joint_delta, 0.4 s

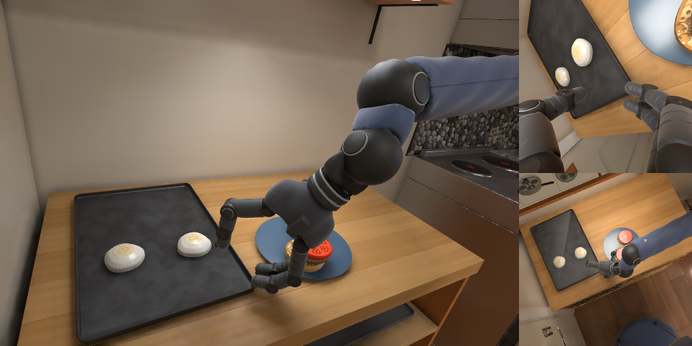R joints 68 51 -90 128 -53 -43 -62, 658 -122 943, 48 28 -83, -72 -42 -56, 62, tips 0 -43 169, 15 41 171, -15 42 171. Torso joints 828. Base. Camera 403 183 1282, 58 -71 -41, -73 -67 14

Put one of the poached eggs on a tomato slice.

R591379495378338650590499t500500500i500500499m500500500 B500500499
